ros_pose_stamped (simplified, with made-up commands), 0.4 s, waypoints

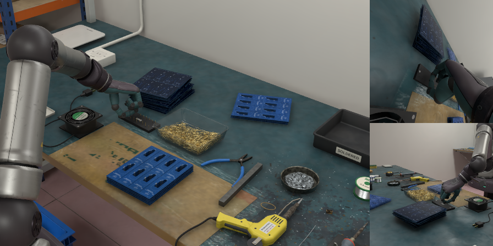R 613 266 17, 2 -35 -94, 99 -14 7, 0, tips 18 40 106, 20 51 108, 6 43 73, -10 40 65, -21 39 58. Base. Camera -263 -746 821, 63 57 -53, 67 -74 -1
pose: {position: {x: 0.6132, y: 0.2658, z: 0.0173}, orientation: {x: 0.749, y: 0.639, z: -0.110, w: 0.140}}
gripper: {position: 0.0000}
thumb: {thumb_x: 0.0177, thumb_y: 0.0400, thumb_z: 0.1065}
index: {index_x: 0.0201, index_y: 0.0510, index_z: 0.1078}
middle: {middle_x: 0.0061, middle_y: 0.0434, middle_z: 0.0728}
ring: {ring_x: -0.0098, ring_y: 0.0403, ring_z: 0.0646}
little: {little_x: -0.0214, little_y: 0.0390, little_z: 0.0584}
base: {forward: 0.0000, left: 0.0000, turn_left: 0.000}

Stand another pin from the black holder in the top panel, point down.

pose: {position: {x: 0.6132, y: 0.2658, z: 0.0213}, orientation: {x: 0.749, y: 0.639, z: -0.110, w: 0.140}}
thumb: {thumb_x: 0.0207, thumb_y: 0.0618, thumb_z: 0.0905}
index: {index_x: 0.0239, index_y: 0.0311, index_z: 0.0908}
middle: {middle_x: 0.0061, middle_y: 0.0434, middle_z: 0.0686}
ring: {ring_x: -0.0098, ring_y: 0.0402, ring_z: 0.0604}
little: {little_x: -0.0200, little_y: 0.0390, little_z: 0.0542}
base: {forward: -0.0009, left: 0.0000, turn_left: 0.000}
